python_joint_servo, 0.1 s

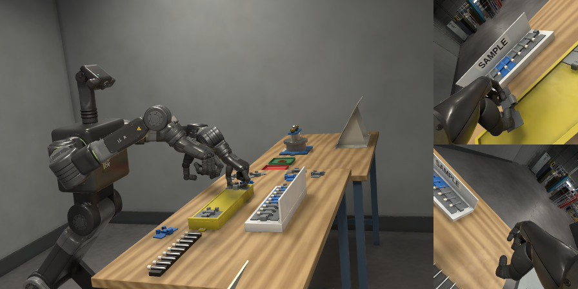R joints 94 55 -65 70 79 -78 4, 601 -400 231, 0 0 -100, 99 17 0, 21, tips 17 22 106, 17 73 107, 6 44 74, -10 40 66, -22 39 60. L joints 81 33 -80 96 53 -71 52, 563 88 67, 0 0 -100, -97 24 0, 9, tips 18 -28 107, 19 -60 108, 7 -45 63, -10 -43 56, -22 -41 51. Torso joints 291. Base. Camera 1076 -1671 580, -31 93 -18, 95 30 -11
right.servo_j([1.636, 0.954, -1.134, 1.229, 1.374, -1.357, 0.070])
right.gripper.move(0.021)
right.move_thumb(0.017, 0.022, 0.106)
right.move_index(0.017, 0.073, 0.107)
right.move_middle(0.006, 0.044, 0.074)
right.move_ring(-0.010, 0.040, 0.066)
right.move_little(-0.022, 0.039, 0.060)
left.servo_j([1.422, 0.576, -1.394, 1.678, 0.920, -1.232, 0.902])
left.gripper.move(0.009)
left.move_thumb(0.018, -0.028, 0.107)
left.move_index(0.019, -0.060, 0.108)
left.move_middle(0.007, -0.045, 0.063)
left.move_ring(-0.010, -0.043, 0.056)
left.move_little(-0.022, -0.041, 0.051)
torso.move(0.291)
base.move(0.000, 0.000, 0.000)

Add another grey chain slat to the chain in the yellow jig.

right.gripper.move(0.022)
right.move_thumb(0.017, 0.021, 0.106)
right.move_ring(-0.010, 0.040, 0.067)
right.move_little(-0.021, 0.040, 0.059)
left.servo_j([1.425, 0.412, -1.416, 1.708, 0.825, -1.386, 1.144])
left.gripper.move(0.000)
left.move_thumb(0.018, -0.031, 0.104)
left.move_index(0.020, -0.052, 0.104)
left.move_middle(0.007, -0.045, 0.062)
left.move_ring(-0.010, -0.044, 0.056)
left.move_little(-0.021, -0.041, 0.052)
